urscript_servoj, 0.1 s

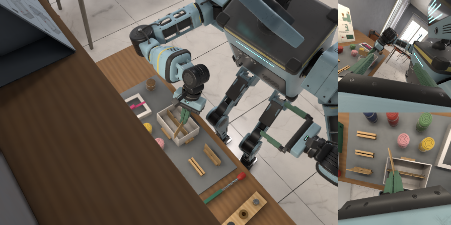R joints 104 25 -72 117 -114 100 71, 468 -54 118, 28 8 -96, 24 -97 -2, 1. L joints 47 40 18 128 -50 82 -12, 354 220 310, -1 -100 -7, -94 -2 34, 110. Torso joints 379. Camera 1011 357 1232, -40 -36 -84, -70 71 3
servoj([1.8114, 0.4386, -1.2638, 2.0433, -1.9869, 1.7469, 1.2468]) # right
rq_move(252) # right
servoj([0.8126, 0.6932, 0.3080, 2.2308, -0.8772, 1.4255, -0.2160]) # left
rq_move(0) # left
set_torso([0.379])

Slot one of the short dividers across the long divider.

servoj([1.8660, 0.4954, -1.3277, 2.1074, -1.9397, 1.7534, 1.4505]) # right
rq_move(255) # right
servoj([0.8109, 0.6927, 0.3074, 2.2309, -0.8780, 1.4257, -0.2168]) # left
